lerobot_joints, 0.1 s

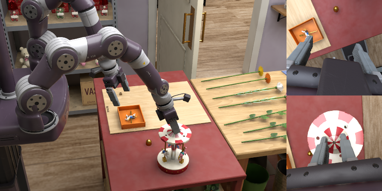R joints -14 41 31 74 -16 13 -155, 571 -74 198, 35 2 -94, 8 -100 0, 28. L joints -19 -1 48 115 -77 4 63, 370 99 263, 30 -3 -95, -51 -85 -14, 94. Torso joints 939. Base. Camera 253 -1186 1093, 14 83 -54, 99 -16 1
{"right_j1.pos": -14.3, "right_j2.pos": 41.4, "right_j3.pos": 31.2, "right_j4.pos": 74.3, "right_j5.pos": -16.1, "right_j6.pos": 13.3, "right_j7.pos": -155.2, "right_grip.pos": 30, "left_j1.pos": -19.1, "left_j2.pos": -1.0, "left_j3.pos": 48.1, "left_j4.pos": 114.8, "left_j5.pos": -77.1, "left_j6.pos": 4.3, "left_j7.pos": 63.2, "left_grip.pos": 100, "t1.pos": 938.9, "forward.pos": 0.0, "left.pos": 0.0, "turn_left.pos": 0.0}

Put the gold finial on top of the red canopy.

{"right_j1.pos": -14.1, "right_j2.pos": 41.5, "right_j3.pos": 31.1, "right_j4.pos": 74.2, "right_j5.pos": -16.0, "right_j6.pos": 13.2, "right_j7.pos": -155.3, "right_grip.pos": 20, "left_j1.pos": -12.9, "left_j2.pos": -4.2, "left_j3.pos": 43.4, "left_j4.pos": 124.0, "left_j5.pos": -82.7, "left_j6.pos": 1.5, "left_j7.pos": 55.3, "left_grip.pos": 100, "t1.pos": 938.9, "forward.pos": 0.0, "left.pos": 0.0, "turn_left.pos": 0.0}
